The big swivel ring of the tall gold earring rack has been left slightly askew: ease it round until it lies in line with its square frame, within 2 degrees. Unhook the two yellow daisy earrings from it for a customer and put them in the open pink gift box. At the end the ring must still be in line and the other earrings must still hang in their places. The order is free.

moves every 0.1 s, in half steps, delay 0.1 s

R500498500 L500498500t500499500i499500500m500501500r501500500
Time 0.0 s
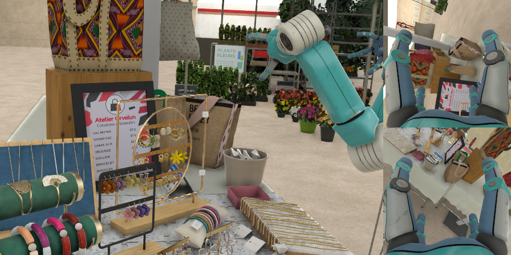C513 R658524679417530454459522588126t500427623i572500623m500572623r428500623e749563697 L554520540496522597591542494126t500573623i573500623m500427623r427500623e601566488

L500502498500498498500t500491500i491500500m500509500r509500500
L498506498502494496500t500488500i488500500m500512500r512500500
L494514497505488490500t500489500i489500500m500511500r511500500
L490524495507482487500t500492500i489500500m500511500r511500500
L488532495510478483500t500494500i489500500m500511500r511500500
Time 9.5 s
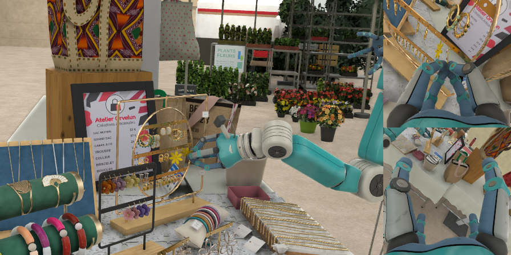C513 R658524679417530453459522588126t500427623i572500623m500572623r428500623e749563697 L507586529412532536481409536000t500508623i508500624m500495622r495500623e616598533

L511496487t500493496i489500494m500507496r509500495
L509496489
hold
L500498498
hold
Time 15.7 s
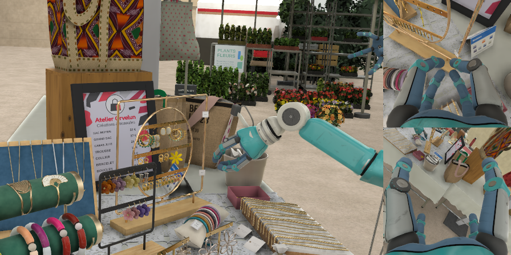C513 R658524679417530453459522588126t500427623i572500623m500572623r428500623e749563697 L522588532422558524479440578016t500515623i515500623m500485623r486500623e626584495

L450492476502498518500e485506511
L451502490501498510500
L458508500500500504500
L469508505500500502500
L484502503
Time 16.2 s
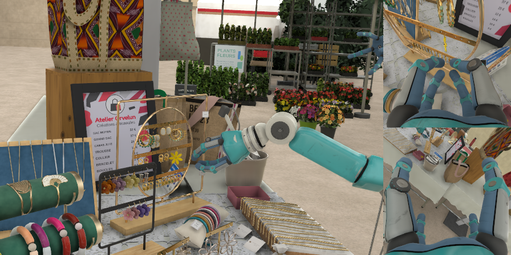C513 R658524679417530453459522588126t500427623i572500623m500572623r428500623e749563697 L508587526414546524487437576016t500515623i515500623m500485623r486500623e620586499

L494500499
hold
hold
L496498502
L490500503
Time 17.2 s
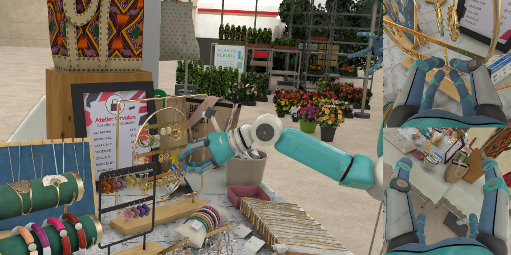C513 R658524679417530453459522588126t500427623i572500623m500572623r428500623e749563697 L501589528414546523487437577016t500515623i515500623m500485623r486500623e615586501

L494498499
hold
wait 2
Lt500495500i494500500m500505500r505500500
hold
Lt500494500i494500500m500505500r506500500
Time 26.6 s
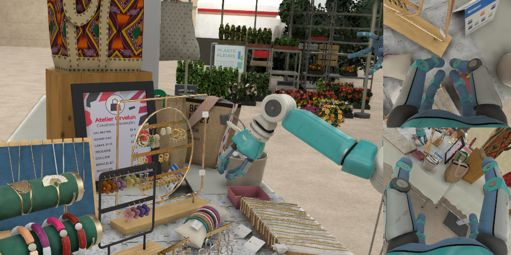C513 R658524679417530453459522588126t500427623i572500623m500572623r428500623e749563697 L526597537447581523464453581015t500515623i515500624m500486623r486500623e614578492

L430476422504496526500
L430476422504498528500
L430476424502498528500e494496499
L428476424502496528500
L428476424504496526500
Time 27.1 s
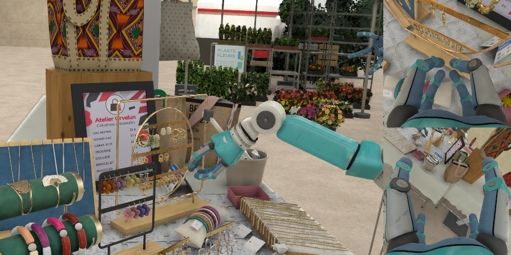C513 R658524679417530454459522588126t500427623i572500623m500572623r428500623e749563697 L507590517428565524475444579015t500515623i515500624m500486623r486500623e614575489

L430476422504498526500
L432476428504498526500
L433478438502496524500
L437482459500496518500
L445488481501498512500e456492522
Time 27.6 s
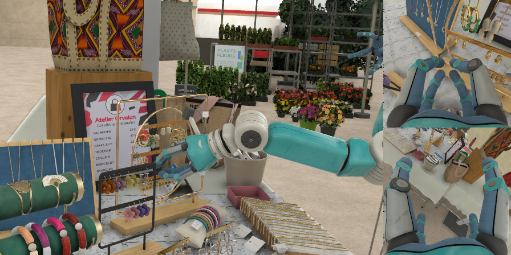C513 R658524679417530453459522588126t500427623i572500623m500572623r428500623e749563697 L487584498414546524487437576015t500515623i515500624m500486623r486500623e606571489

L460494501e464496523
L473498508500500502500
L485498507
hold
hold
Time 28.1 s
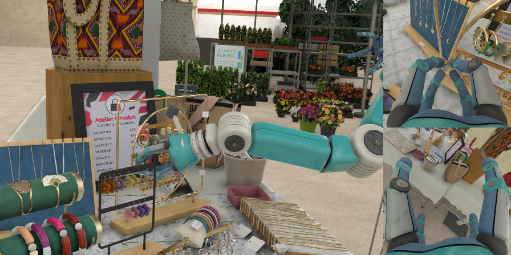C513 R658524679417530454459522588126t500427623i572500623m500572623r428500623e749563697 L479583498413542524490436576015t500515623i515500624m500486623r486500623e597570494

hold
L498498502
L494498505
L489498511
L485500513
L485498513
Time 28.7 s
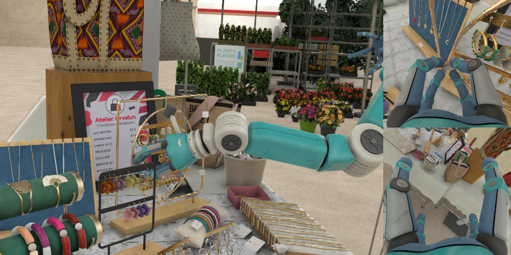C513 R658524679417530453459522588126t500427623i572500623m500572623r428500623e749563697 L477583500413542524490436576015t500515623i515500624m500486623r486500623e596569495

L489498509
L496498506
hold
L500498500
L500498500
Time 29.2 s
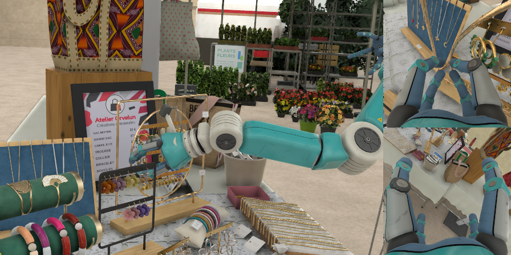C513 R658524679417530453459522588126t500427623i572500623m500572623r428500623e749563697 L475583502413542524490436576015t500515623i515500624m500486623r486500623e594569496

hold
hold
L508496499
L518494496
L535492493
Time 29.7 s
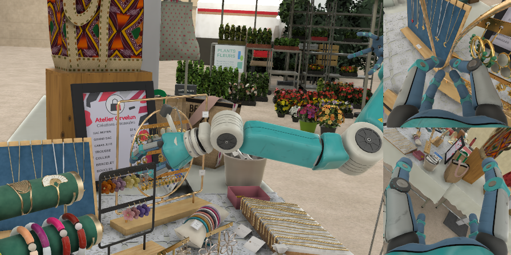C513 R658524679417530453459522588126t500427623i572500623m500572623r428500623e749563697 L476583502413542524490436576015t500515623i515500624m500486623r486500623e594569496

L547490490
L557488491
L559486491
L559486491e554516482
L553488490
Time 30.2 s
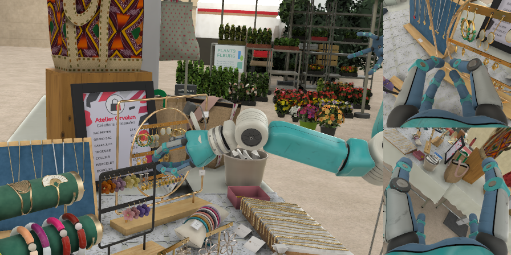C513 R658524679417530453459522588126t500427623i572500623m500572623r428500623e749563697 L490580500413543524490436576015t500515623i515500624m500486623r486500623e606572490

L539492493
L522494496
L510496499
hold
hold
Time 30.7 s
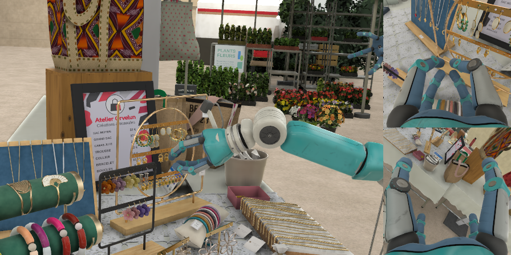C513 R658524679417530453459522588126t500427623i572500623m500572623r428500623e749563697 L497579498413542524490436576015t500515623i515500624m500486623r486500623e614574487

hold
hold
hold
hold
hold
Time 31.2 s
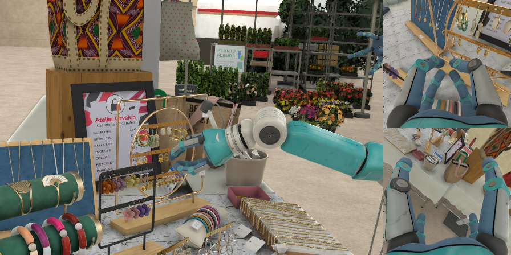C513 R658524679417530453459522588126t500427623i572500623m500572623r428500623e749563697 L497579498413542524490436576015t500515623i515500624m500486623r486500623e614574487

hold
hold
hold
hold
hold
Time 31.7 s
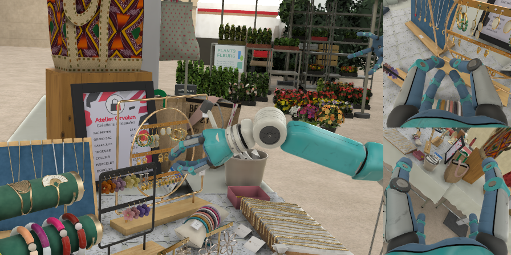C513 R658524679417530453459522588126t500427623i572500623m500572623r428500623e749563697 L497579498413542524490436576015t500515623i515500624m500486623r486500623e614574487

done
